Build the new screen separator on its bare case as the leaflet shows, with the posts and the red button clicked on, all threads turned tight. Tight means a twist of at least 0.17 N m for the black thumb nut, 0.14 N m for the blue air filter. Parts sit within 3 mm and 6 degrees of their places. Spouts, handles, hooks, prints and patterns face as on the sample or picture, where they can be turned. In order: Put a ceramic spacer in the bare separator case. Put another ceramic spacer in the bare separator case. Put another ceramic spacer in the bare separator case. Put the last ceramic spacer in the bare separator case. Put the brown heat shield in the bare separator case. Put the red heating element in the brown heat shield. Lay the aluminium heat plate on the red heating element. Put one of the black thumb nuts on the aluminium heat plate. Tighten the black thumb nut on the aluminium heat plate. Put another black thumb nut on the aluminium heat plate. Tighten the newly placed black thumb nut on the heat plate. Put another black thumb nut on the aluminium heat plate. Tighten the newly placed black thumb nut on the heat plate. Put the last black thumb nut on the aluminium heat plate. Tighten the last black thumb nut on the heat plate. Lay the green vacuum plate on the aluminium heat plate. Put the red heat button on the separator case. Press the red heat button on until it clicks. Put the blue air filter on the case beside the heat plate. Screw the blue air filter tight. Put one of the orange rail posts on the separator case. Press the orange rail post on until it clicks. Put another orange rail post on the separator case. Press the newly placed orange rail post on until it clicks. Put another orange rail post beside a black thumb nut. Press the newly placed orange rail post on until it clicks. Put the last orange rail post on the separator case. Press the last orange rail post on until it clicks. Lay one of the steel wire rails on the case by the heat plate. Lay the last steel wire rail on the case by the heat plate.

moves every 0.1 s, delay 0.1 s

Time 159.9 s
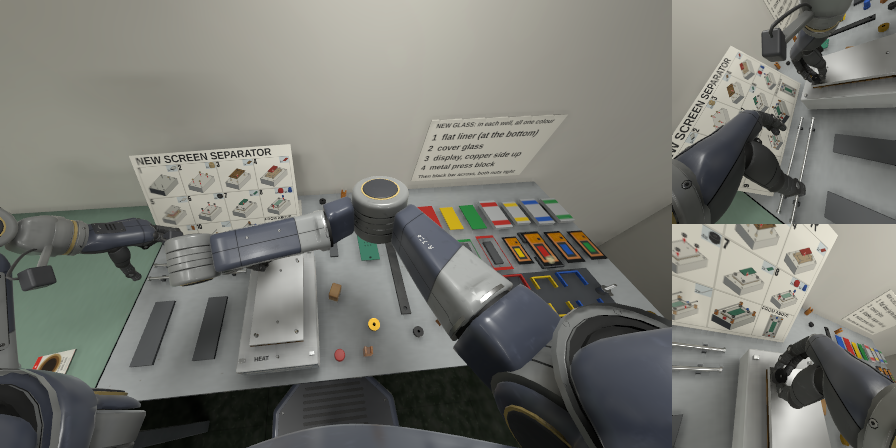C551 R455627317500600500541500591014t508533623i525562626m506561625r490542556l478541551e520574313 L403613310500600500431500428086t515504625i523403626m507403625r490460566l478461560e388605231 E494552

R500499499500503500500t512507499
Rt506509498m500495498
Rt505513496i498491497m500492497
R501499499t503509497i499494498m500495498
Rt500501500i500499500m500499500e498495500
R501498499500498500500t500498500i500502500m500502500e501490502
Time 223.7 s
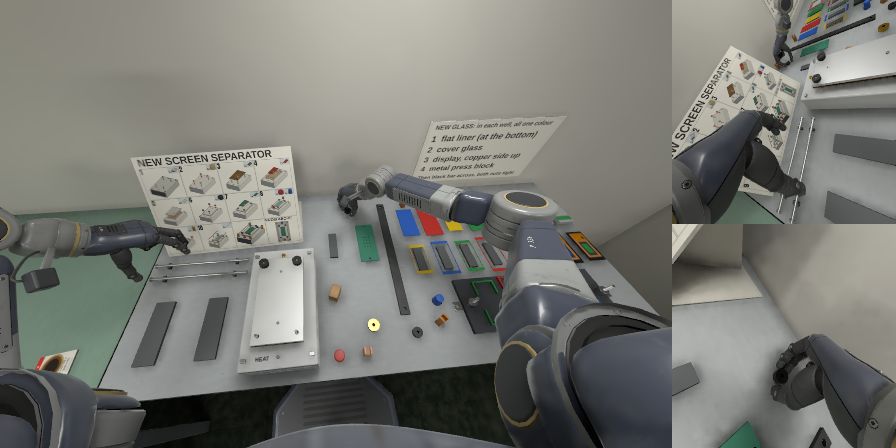C551 R512653384500600500442500581024t515526625i524565626m506566625r490541566l478539559e583581312 L403614309500600500431500428086t515504625i523403626m507403625r490460566l478461560e388606230 E494552

Rt500505500i500495500m500495500
Rt499500500m500495500
Rt500504499i500498499m500499499
R500499499t501512497i499496498m500497498r500500498l501500498
R500496499t502519494i499493497m500495497r500500497
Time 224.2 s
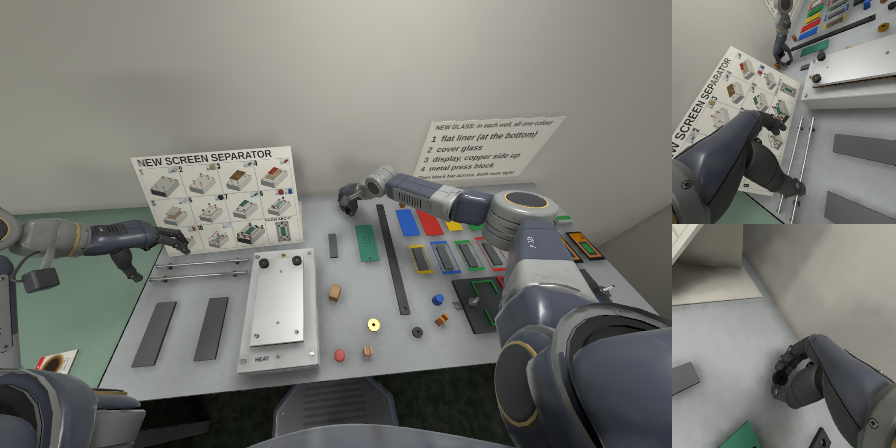C551 R512653384500600500441500581019t515528625i524561625m506562625r490541566l478539559e583581312 L403614309500600500431500428086t515504625i523403626m507403625r490460566l478461560e388606230 E494552

R500491498t502518494m500493497l501500497
R499484493500498500500i498491498m500492497r500500497
R497477486500495500500t501516495i498490497m500491496r500500497l500500498
R494472476500492500500t500511497i499493498m500493497l500500498e514486496
R492472467500488500500r500500497l500501498e516484495
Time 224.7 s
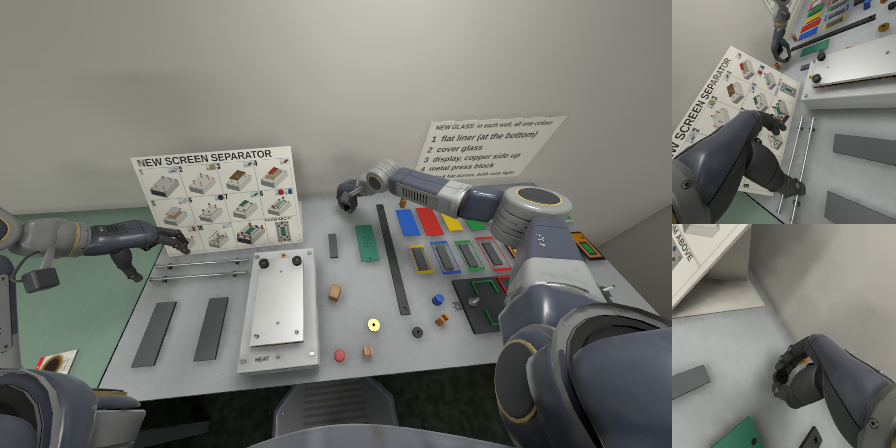C551 R510645380500600500437500578017t516530624i524562626m506562625r490540561l479540555e586578311 L403614309500600500431500428086t515504625i523403626m507403625r490460566l478461560e388606230 E494552

R490476460500485500500t501512497l500501498e516489493
R487481454500483500500t502515496i498493498m499493497r500501497l500501498e515493492
R486486451499482500500t502516495i498492497m499492497l500501498e511494494
R486489451499482500500t502517495r500501498l500501498e509495495
R486490452500482501500i499491497e508497495
